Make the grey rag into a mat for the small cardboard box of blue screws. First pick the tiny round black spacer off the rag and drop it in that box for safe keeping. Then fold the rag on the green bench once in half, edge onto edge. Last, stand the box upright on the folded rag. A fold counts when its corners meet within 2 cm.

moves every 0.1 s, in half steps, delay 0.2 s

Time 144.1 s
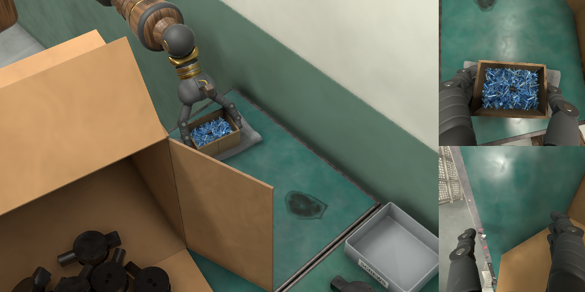C552 R330837382500600500576500565126t500425645i523574647m500574647r477574647e292785458 L470841530527581448411500454110t500564646i523436647m500436647r477435646e405808629

Lt500505501i500494501m500494501r500495501
L498498502t500508499i500491498m500490498r500492499
Lt500509498r500493499
Lt500509497i500495498r500495499
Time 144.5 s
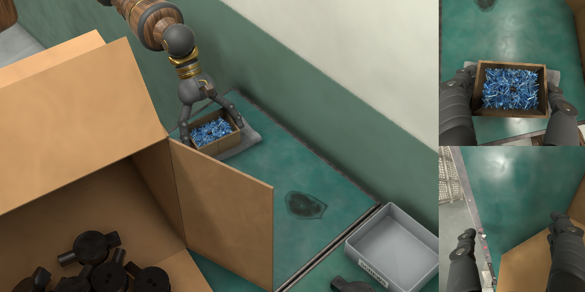C552 R330837382500600500576500565126t500425645i523574647m500574647r477574647e292785458 L470840530527581448411500454121t500570646i523430648m500430648r477427646e405808629

Lt500505498
Lt500502499
hold
L500494500r500502501
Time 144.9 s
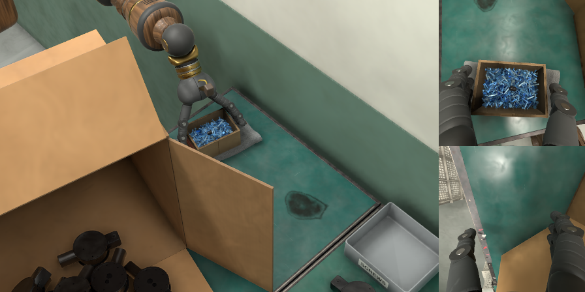C552 R330837382500600500576500565126t500425645i523574647m500574647r477574647e292785458 L470840530527581448411500454126t500578644i523424646m500425646r477420644e405808630

L498482502502500502500r500503501
L496468504506500502500r500504501
L494454508508500504500
L494446508510500505500r500501500
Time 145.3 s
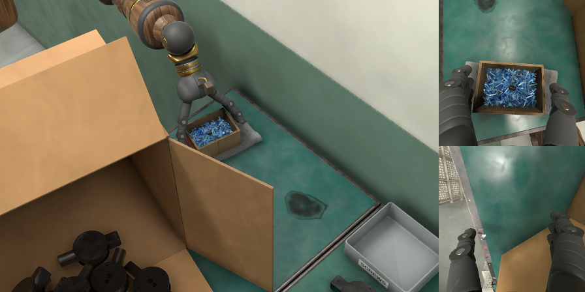C552 R330837382500600500576500565126t500425645i523574647m500574647r477574647e292785458 L470839530526581448411500454126t500578643i523424646m500424646r477421645e406807630

L494442508510502505500
L494448508510500505500
L496460506508500504500
L496474504
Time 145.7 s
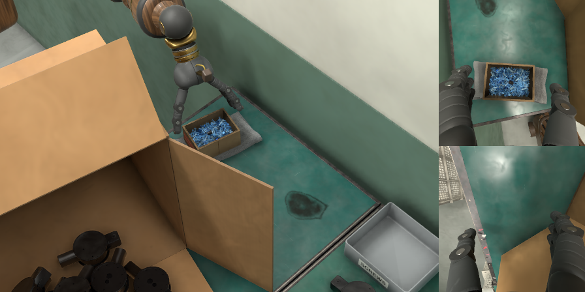C552 R330837382500600500576500565126t500425645i523574647m500574647r477574647e292785458 L468826532523586454411500455126t500578643i523424646m500424646r477424645e412804629

L498486502502500500500
hold
hold
hold
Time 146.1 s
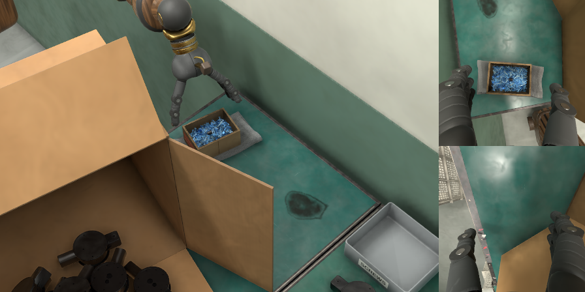C552 R330837382500600500576500565126t500425645i523574647m500574647r477574647e292785458 L468821533522587457411500454126t500578643i523424646m500424646r477424645e415802627

hold
hold
hold
hold
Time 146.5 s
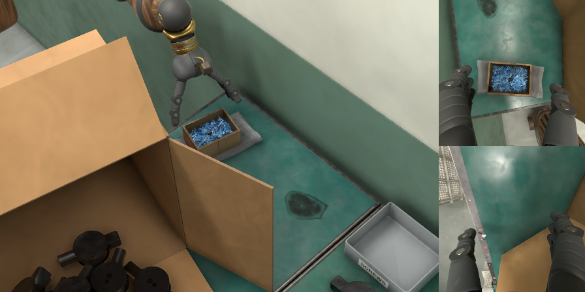C552 R330837382500600500576500565126t500425645i523574647m500574647r477574647e292785458 L468822533522588457411500454126t500578643i523424646m500424646r477424645e415803627

hold
hold
hold
hold
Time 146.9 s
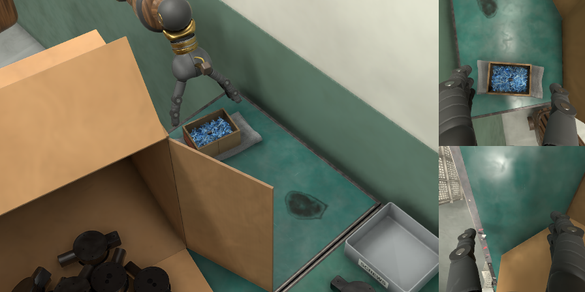C552 R330837382500600500576500565126t500425645i523574647m500574647r477574647e292785458 L468822533522588457411500454126t500578643i523424646m500424646r477424645e415803627

hold
hold
hold
hold
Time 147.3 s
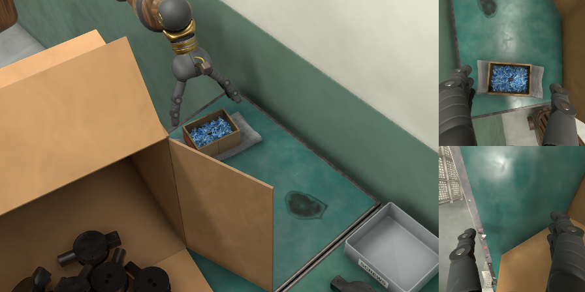C552 R330837382500600500576500565126t500425645i523574647m500574647r477574647e292785458 L468822533522588457411500454126t500578643i523424646m500424646r477424645e415803627

hold
hold
hold
hold
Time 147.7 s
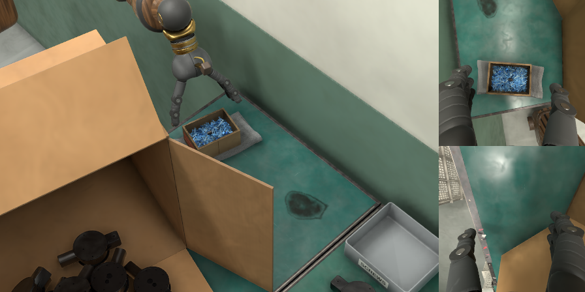C552 R330837382500600500576500565126t500425645i523574647m500574647r477574647e292785458 L468822533522588457411500454126t500578643i523424646m500424646r477424645e415803627

hold
hold
hold
hold
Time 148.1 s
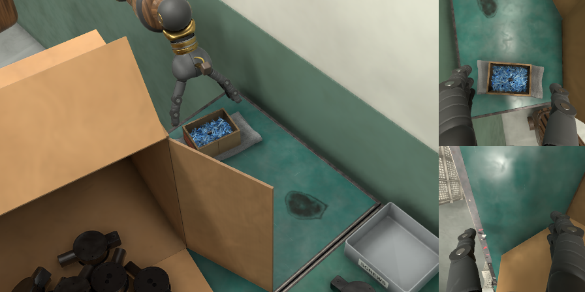C552 R330837382500600500576500565126t500425645i523574647m500574647r477574647e292785458 L468822533522588457411500454126t500578643i523424646m500424646r477424645e415803627

hold
hold
hold
hold
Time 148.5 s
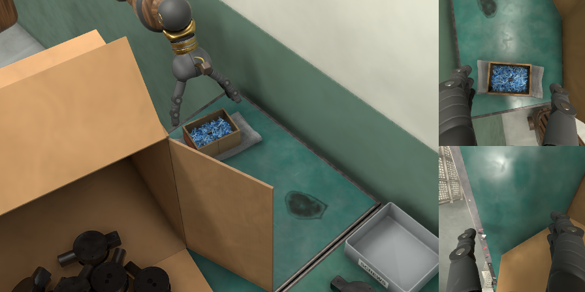C552 R330837382500600500576500565126t500425645i523574647m500574647r477574647e292785458 L468822533522588457411500454126t500578643i523424646m500424646r477424645e415803627

hold
hold
hold
hold
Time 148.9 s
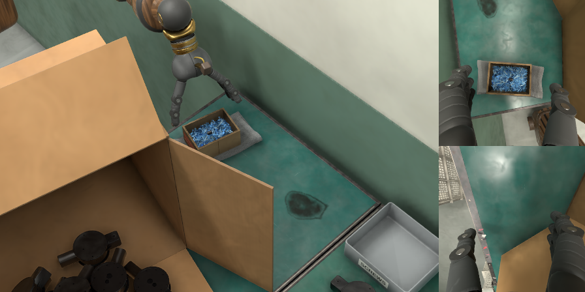C552 R330837382500600500576500565126t500425645i523574647m500574647r477574647e292785458 L468822533522588457411500454126t500578643i523424646m500424646r477424645e415803627

hold
hold
hold
hold
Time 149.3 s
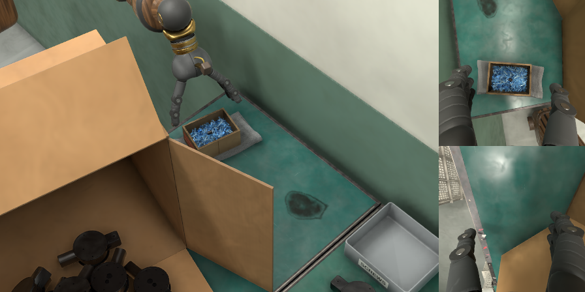C552 R330837382500600500576500565126t500425645i523574647m500574647r477574647e292785458 L468822533522588457411500454126t500578643i523424646m500424646r477424645e415803627

hold
hold
hold
hold
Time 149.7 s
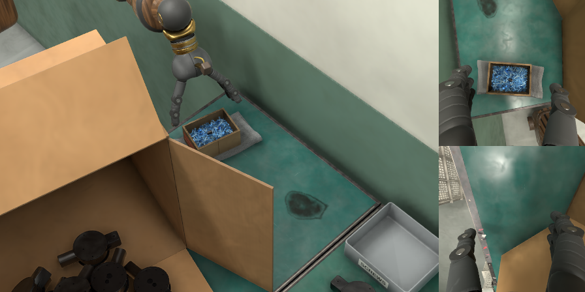C552 R330837382500600500576500565126t500425645i523574647m500574647r477574647e292785458 L468822533522588457411500454126t500578643i523424646m500424646r477424645e415803627

hold
hold
hold
hold
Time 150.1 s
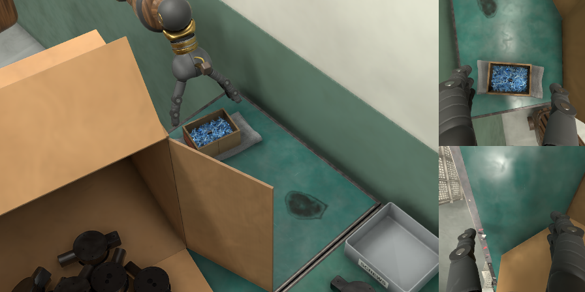C552 R330837382500600500576500565126t500425645i523574647m500574647r477574647e292785458 L468822533522588457411500454126t500578643i523424646m500424646r477424645e415803627

hold
hold
hold
hold
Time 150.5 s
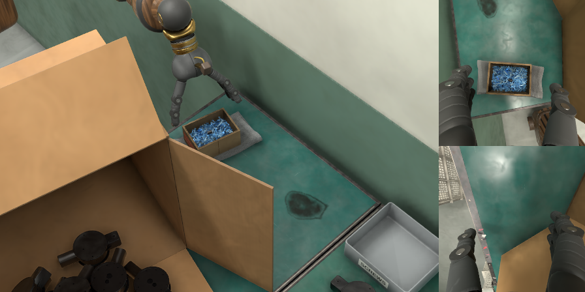C552 R330837382500600500576500565126t500425645i523574647m500574647r477574647e292785458 L468822533522588457411500454126t500578643i523424646m500424646r477424645e415803627

hold
hold
hold
hold
